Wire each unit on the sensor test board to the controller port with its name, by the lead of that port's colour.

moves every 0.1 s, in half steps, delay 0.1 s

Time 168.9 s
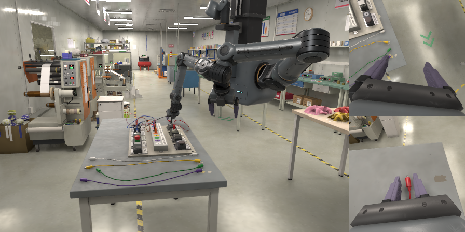C514 R489638787474561575595500532033e518516736 L555568535519587546593500463094e614495478

R502526499500494500500
R502526499
R500518500
R500510500
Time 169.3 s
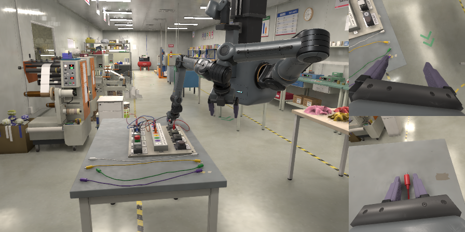C514 R489643787472561574594500535033e515520735 L555568535519587546593500463094e614495478

hold
hold
R500502500500498500467
hold
hold
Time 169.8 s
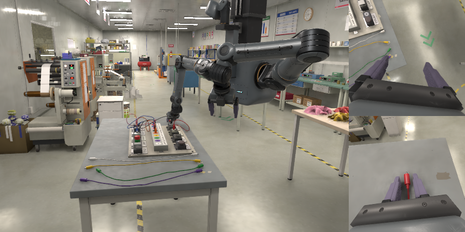C514 R489643787472561574594500535033e514520735 L555568535519587546593500463094e614495478

hold
hold
hold
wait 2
R497494499
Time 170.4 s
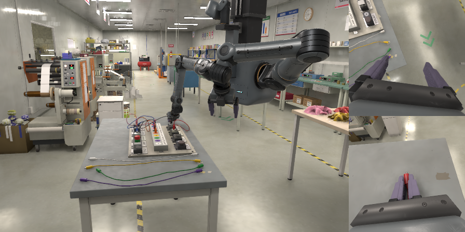C514 R489643787472561574593500535013e514520735 L555568535519587546593500463094e614495478

R499486498497500499500e516486506
R497474492488502496500
R494462483478502493500
R487444473472500490500
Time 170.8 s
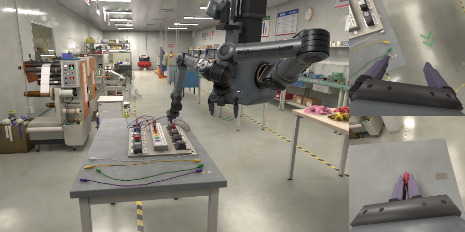C514 R489638785475568569594500535013e520512737 L555568535519587546593500463094e614495478

R480432463468500487500
R477424453466500489500
R474420445464500488500
R472418442464500488500
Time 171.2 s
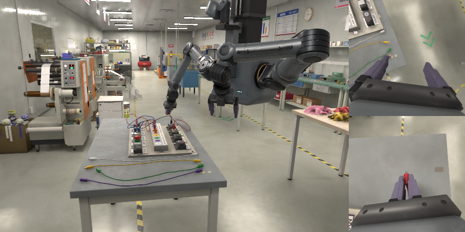C514 R484621775481585549594501535013e533495735 L555568535519587546593500463094e614495478

R470422439465500487500e535456487
R469432437465502487500
R467442435462502486500
R467458435462500486500
